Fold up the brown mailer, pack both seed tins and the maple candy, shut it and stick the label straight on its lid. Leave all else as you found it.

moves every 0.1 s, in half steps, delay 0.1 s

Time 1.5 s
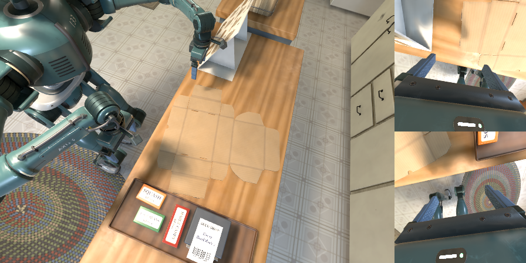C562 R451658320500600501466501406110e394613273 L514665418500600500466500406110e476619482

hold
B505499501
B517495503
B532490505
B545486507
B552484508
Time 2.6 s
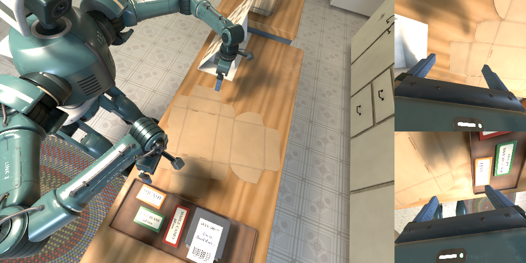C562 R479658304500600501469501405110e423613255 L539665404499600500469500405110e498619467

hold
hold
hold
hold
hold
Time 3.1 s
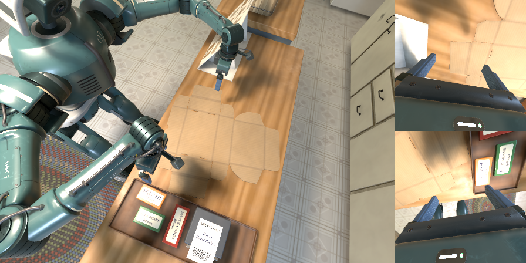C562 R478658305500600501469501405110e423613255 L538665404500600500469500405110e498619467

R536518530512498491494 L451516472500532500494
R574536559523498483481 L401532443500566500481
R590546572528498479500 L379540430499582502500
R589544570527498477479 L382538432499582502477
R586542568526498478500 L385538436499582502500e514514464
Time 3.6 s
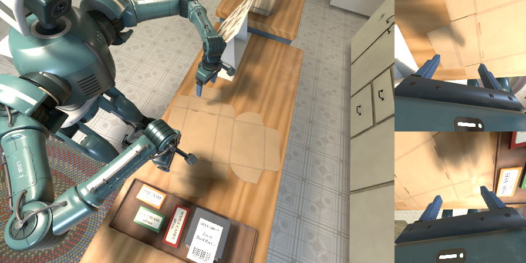C562 R493665316511598516471518406087e430617258 L519671394500600500431500427087e499622466

R580538565525498480481 L393534438499576502481
R574534561524498482500e533530523 L403530444499568502500
R566530554522498482481 L413528450499562502481
R558528547519498483500 L423524458499554502500
R552524542517498487480 L432522461499546502480
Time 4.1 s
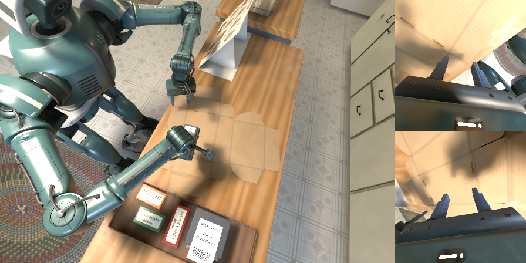C562 R512674331526590535478541412050e439626264 L493679379499600500401499483050e503626455

R545522535514500487500 L441518466499538502500
R536518530512500491481 L450516471500534500481
R528514523509500492500 L462512478500526500500
R524510518508500493474 L471510483500520500474
R516508512505500496500 L479508488499512502500
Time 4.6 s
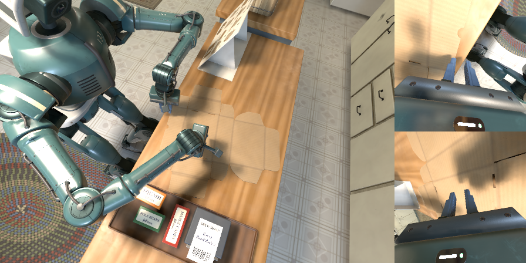C562 R522679339533583545482553417017e444633269 L480683372499600500401499514017e505630443

R509504508 L486504492499508502500
R504502505501500498500
R502500501
hold
hold
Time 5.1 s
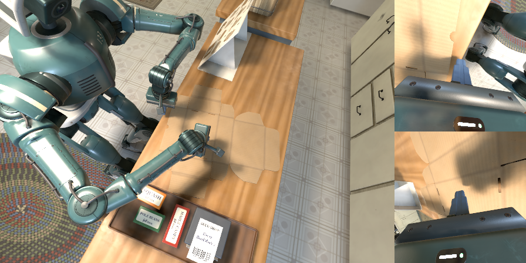C562 R524680340535581547483554418000e445635270 L478684371498600500402498519000e505631441

R501536505 L504528500
R503566511 L509552501
R502568513 L509550501e496518502
R501538505 L506528501
R499524502 L510510499
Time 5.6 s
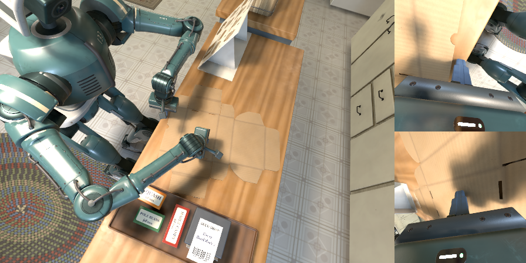C562 R525689342535581547484555418000e445639272 L479691371498600500402498519000e504634441

L517510498
L524510495
L531508495
L525500496
L517490498
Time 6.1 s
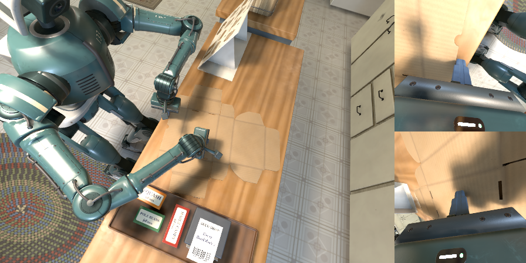C562 R525689342536580547484555418000e445640272 L481691370497600501402497519000e504634442

L515476497
L516462496
L529452494
L543448490498500496500
L562456492491500488500
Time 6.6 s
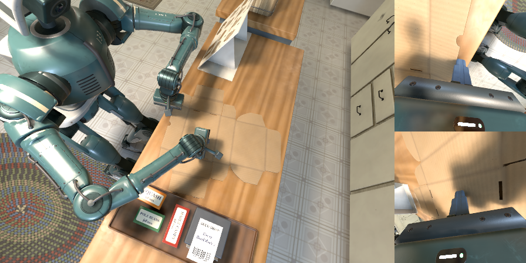C562 R525689341537580547484555418000e445640272 L485684370497600501402496519000e505630442

L577470494483498481500
L588484491478498485500
L595500488479498492500
L592526488479498500500
L578538489480500502500
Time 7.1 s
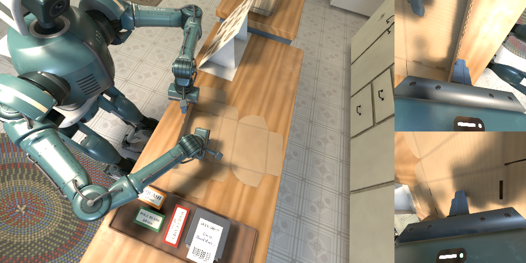C562 R526689341538580547484555418000e445640272 L502678368504599487402506520000e504627449

L562546492486500501500e494522515
L548558493
L527546497
hold
hold
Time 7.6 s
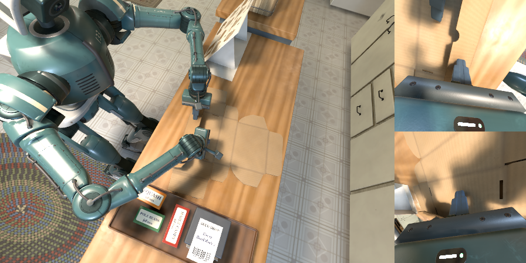C562 R526689341538580546484555418000e445640272 L512684366502597478402507520000e503632452

hold
hold
hold
hold
hold
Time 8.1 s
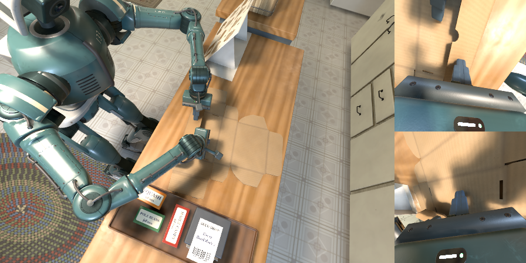C562 R526689341538580547484555418000e445640272 L513685365503598478402507520000e503632452

hold
hold
hold
hold
hold
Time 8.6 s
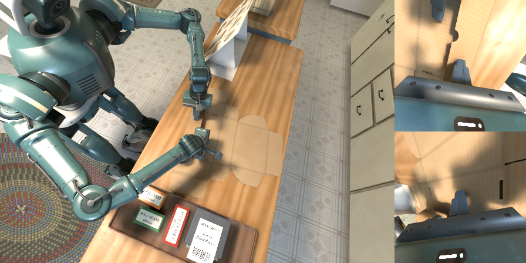C562 R526689341538580547484555418000e445640272 L513686365503598478402507520000e503632452

hold
hold
hold
hold
hold
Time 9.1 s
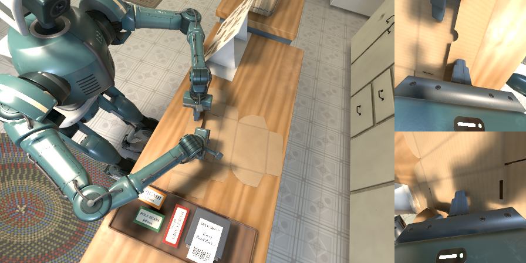C562 R526689341537580547484555418000e445640272 L514686365503598478402507519000e503632452

hold
L500508504
L480484514
L455456527
L433434540
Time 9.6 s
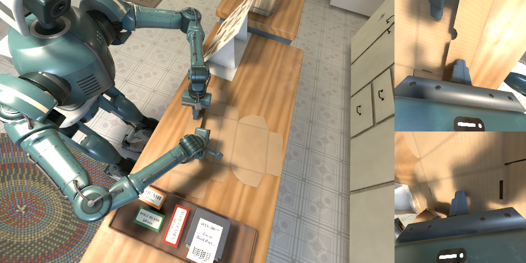C562 R526689341537580547484555418000e445640272 L511684367503598478402507519000e503632453

L426426548500500500512
L429442559499500502500
L436462567500500504515
L452484572496500511500
L467498566494500515500
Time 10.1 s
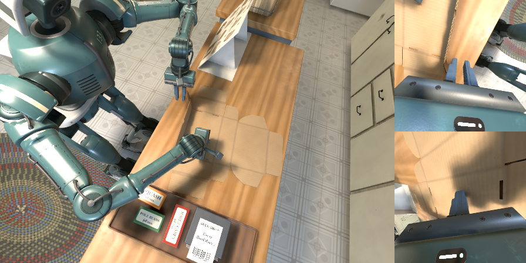C562 R526689341537580547484555418000e445640272 L494670381502597477402506519016e499626466

L481504545495500513500
hold
hold
hold
L494550503500506500500e494516506
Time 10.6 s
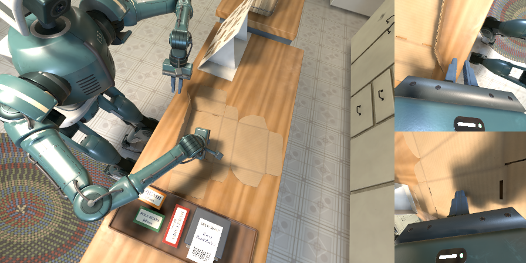C562 R526689341537580547484555418000e445640272 L491670389495597474402500519016e493627477

L488594505500512500500e491532508
L501596505e491534508
L527566506
L553532521
L570506535
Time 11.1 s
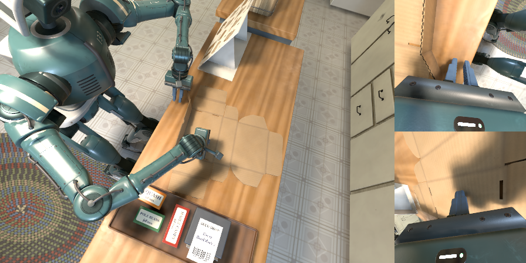C562 R526689341537580547484555418000e445640272 L493688390493596475403500524016e491633479

L577492535
L573492521500500500514
L559496497
L543498477500500500526
L526500462
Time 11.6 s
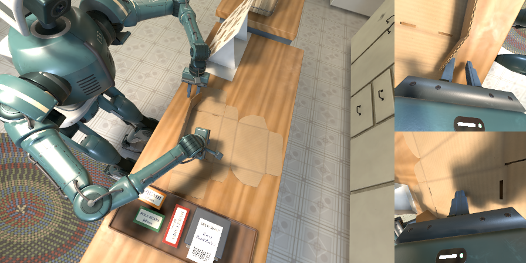C562 R526689341537580547484555418000e445640272 L510687395493596475403500524031e490632481

L513500457501500498514
L501500443
L493502432500500500495e531504442
L483502430e528500443
L478500439500500500485
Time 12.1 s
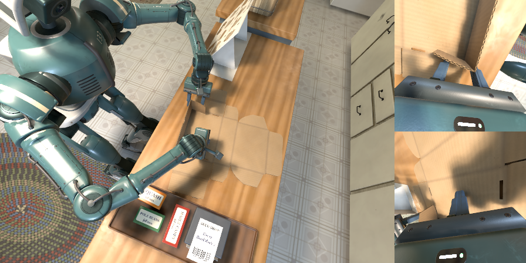C562 R526689341537580547484555418000e445640272 L511687381494597475403500524044e497633469

L476500454
L477502468500500500490
L482502478500500500480
L488502484
L495502493
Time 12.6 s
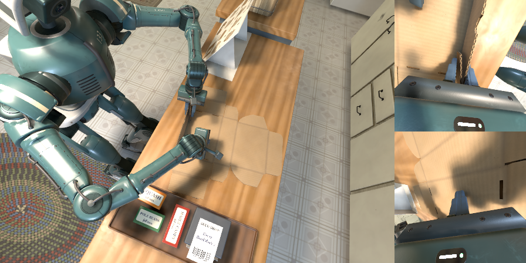C562 R526689341537580547484555418000e445640272 L506687371494597475403500524014e501634459

L498500496499500502513
L502486501
L506470501499502502526
L514460504500500500500
L522454506502494501521
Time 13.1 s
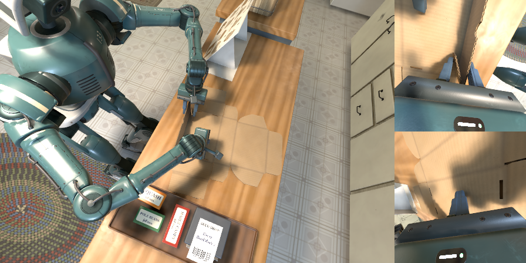C562 R526689341537580547484555418000e445640272 L506682370494597475403500524038e501633459

L535446520505472507500
L547444531509448512509
L559464534511434513500
L566490529511432513505e501480503
L573504526511432513500
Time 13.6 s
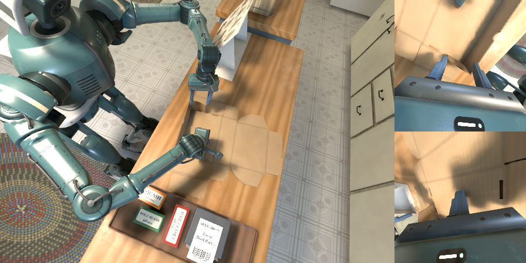C562 R526689341537580547484555418000e445640272 L517671376495598479401492486063e501626460

L579506523512430511505
L584510518510426510500
L585516517510424510500
L586528515508424509500
L583542513509424508500
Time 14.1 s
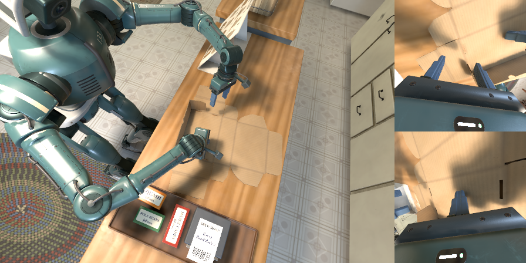C562 R526689341537580547484555418000e445640272 L538673382496599486432487428069e503625455

L576556512508428507500
L564560509506440506500e507514460
Re502500504 L539542504503464502500
L514516499
hold
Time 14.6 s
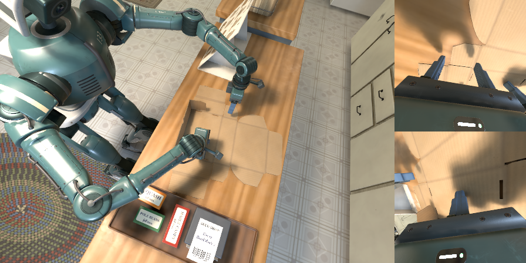C562 R526689341537580547484555418000e445640272 L553685384497599490476490403069e505628445

hold
R472522509500502504500 L487502502500498500500
R454522513500506504500 L472502505
R454522513499506506500 L471500506500498500500
R467522509499504506500 L480500502
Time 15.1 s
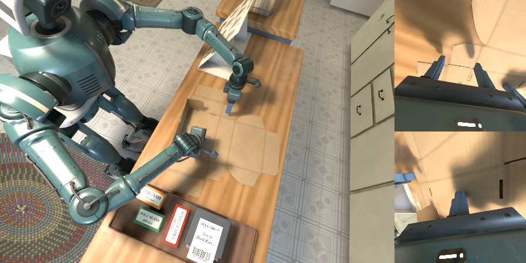C562 R521689342539580546482556419000e443639270 L549685385498599490477490403069e504628448

R486522504 L492502502
R497524501
hold
hold
hold
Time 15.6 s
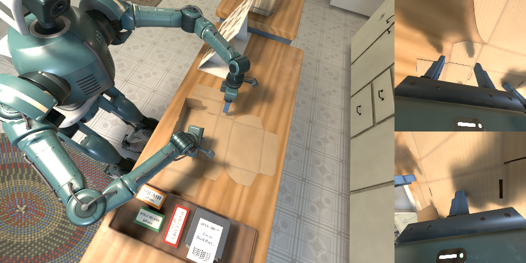C562 R520689343539580546480556419000e442639269 L547685385498599490477490403069e504628450

hold
hold
L503504499
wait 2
L503502499
hold
L504506498
L510522494500504500500
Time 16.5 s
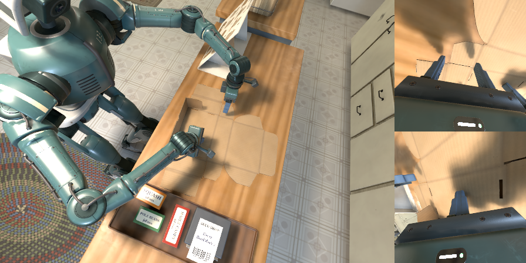C562 R520689343538580546480556419000e442639269 L548685385498599490477490403069e504628450

L516538488500510500500
L510538490
L504524493
L499514490
L497514482
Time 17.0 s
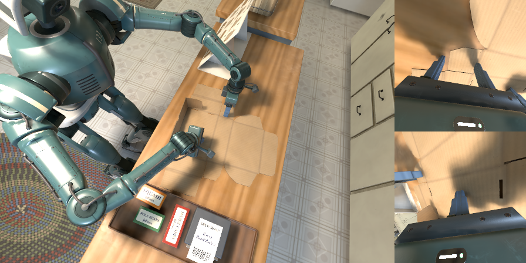C562 R520689343538580546481556419000e443639269 L550690383498600490473490404069e504631446

L496512475
L494510471
L494502478
L496492486
L496476484
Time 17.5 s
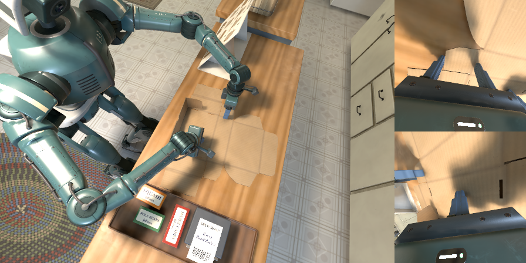C562 R520689343538580546480556419000e442639269 L549691381498600492473492404071e504631444

R500522500498500503500 L494464483495502501491
L494460478
R499522502 L492460470494502503484
L486464455
L482472439490500506483
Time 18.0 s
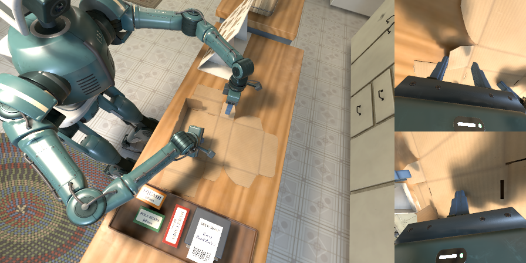C562 R520689342538581545480555419000e443639269 L549680379498600491473491404052e505627443

L478488425482500508500
L477510415473502510486e500518477
L479542424472502509500e499530486
L485566438474500508497
L491584460482498508500
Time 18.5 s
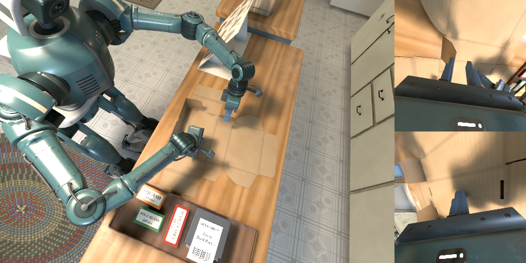C562 R520689342538580546480555419000e443639269 L544677361494597476473475407026e505626436

L493564464484500504500
R499522502 L497540482490500501500
L500512496496500502500
L504482509505502507500
L507456520511506513500
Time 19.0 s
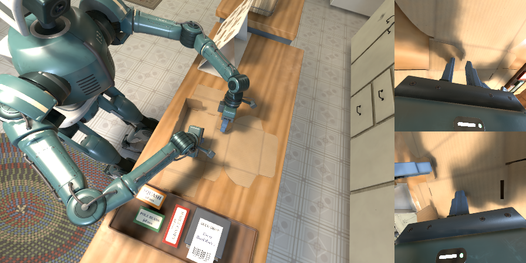C562 R520689342538581545480555419000e443639269 L542687356490594468475466409026e504635435

L513446537514508515500
L518462549515506518497
L525492556512506519500
L534518557509506517492
L535532548506504513500
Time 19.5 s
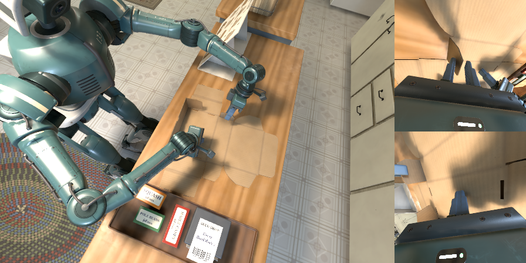C562 R520689342538581546480555419000e443639269 L547679368474594480474473407019e505629429

L528532535506502510482
L517522519503502506500
L508512507
L504508505
R501520503
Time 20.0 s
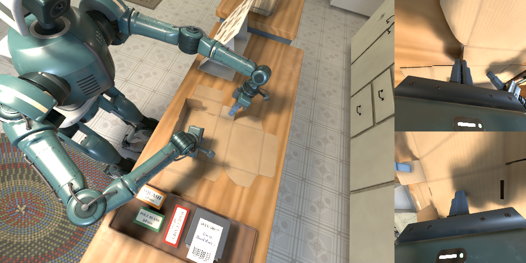C562 R520689342538580546480555419000e443639269 L551683373468593482473473408002e504629419

R505502503498504503500
R510482503499508502500 L503508506
R507476508500504500500 L495508513503494499500
R496480511500496500500 L480508523503490499500
R481490517500488500500e501488498 L461508535504486500500e505512607
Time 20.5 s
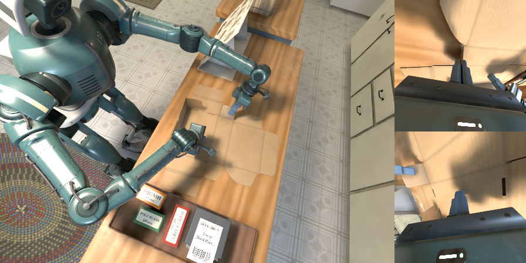C562 R520686344538581544478555419000e444638270 L550683374468593482475473407002e504629422

R470496520500484500500 L448508542503484499500
R465496517500484500500 L445506540502486501500
R464490511500486500500 L452506532500488500500
R462468490 L467504520500492493500
R462446469500496500512 L481500510499496486500
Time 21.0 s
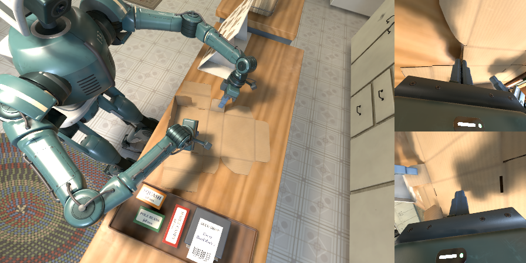C562 R512684347532581549488555417000e442636268 L539683383471593478487474404002e504632448

R474434448500490496500 L486496504498500476500
R489436436502480489518 L487494502497500466500
R498438427503464479500 L483490502495500456500
R503440423503450471511 L479488504494500446500
R507444423502440469500 L475490504494500439500e470490568
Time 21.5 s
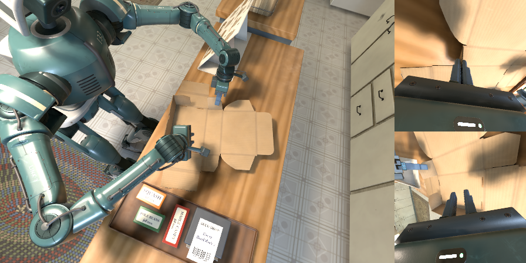C562 R508667332532577556510556417022e431631259 L536680384499597475480475405002e500631461

R514446427501434466510 L472490505491500435500e469492563
R525450436497436468500 L469494505491502435500
R539452444494440474510 L469498505493502436500
R555454453491446479500 L470502504495502444500
R563462458489450482500 L473504503495500453500
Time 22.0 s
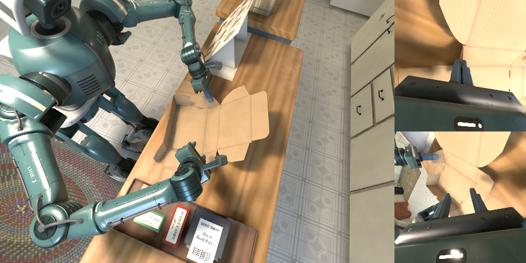C562 R514653315517571568564544437046e432631259 L529677385551580468468483407002e493631476

R567468464491456483510 L476506502495502460500
R558474471492464486500 L478506501495502465500
R551480476493470489500 L478508501496502467500
R537488484493480492500 L484506500498500476500
R519496495496490495500
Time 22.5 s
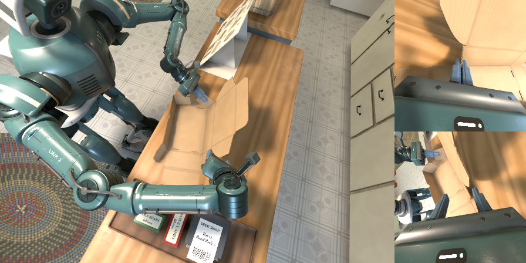C562 R529645306503574567587532461056e453621277 L524678386576555465463491407002e489639480

hold
L497504498
L497504498500502500500
hold
hold
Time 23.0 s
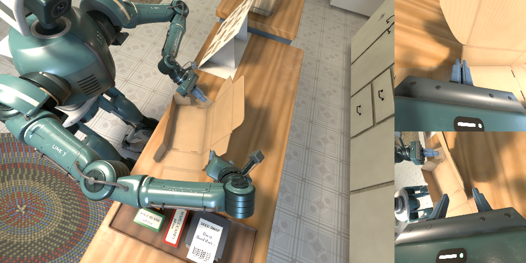C562 R530645306502575566588530463056e457619282 L523678386577553465463492407002e488640479

R510514543514492499496 L491504499
R517528583532486497487 L487504499499504502500
R517532600537484496500
R510524587534488494481e517536531
R505516572528490495500e509530524 L494504499502502501500
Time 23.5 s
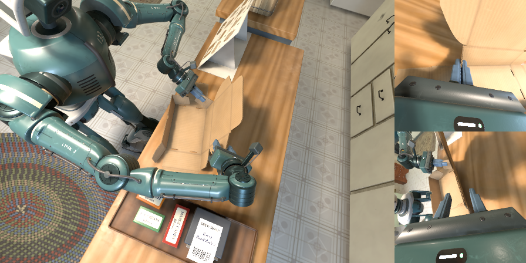C562 R533649321497561579592533478039e460624288 L522678386577553463462492408002e488641480

R502512557521492496478e506524517
R501510535513496498500
R501502514505498499484
hold
hold
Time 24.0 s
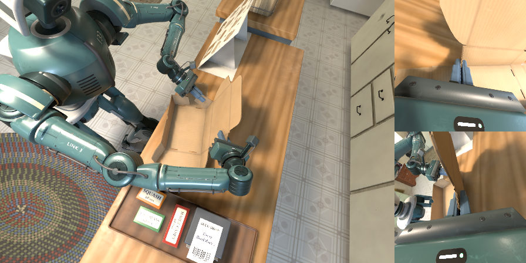C562 R533652331495550587593533487003e462630292 L522678386577553463462492408002e488641480

hold
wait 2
L497504501501500503522
L496502500
L496498500
L496496500500502500500
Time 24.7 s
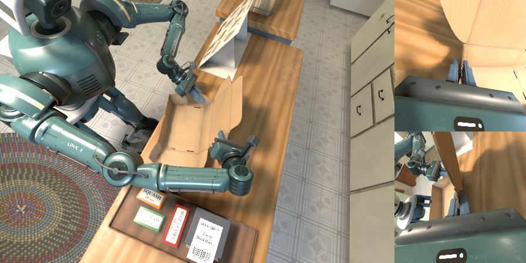C562 R534652331495550587593534487003e462630292 L521678386576554464462492408015e488641480

R498500499499500497500 L496496502500500500500
R490498501498500487500 L496490502497496510500
R478494501495500476500 L496482502496492519500e508480498
R467492502496500467500 L497476505493486528500e511470497
R457494503493500459500 L497468510488482544500
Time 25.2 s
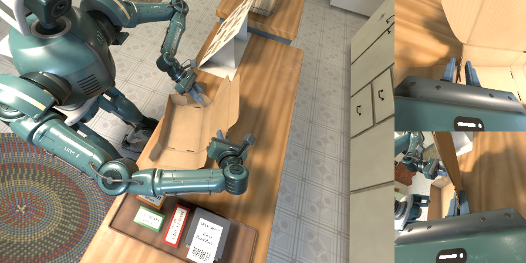C562 R531651332499551586596526486003e458633285 L520676386573558465465488407024e488639480

R451494504493500452500 L494462515486480557500
R454496504493500457500e435522437 L487466518483488557500
R467498502495500469500e451512458 L475478527481500554500
R482500499500498484500e473510480 L456488556477516549500
R495498493504498493500e486508492 L437492581474526545500
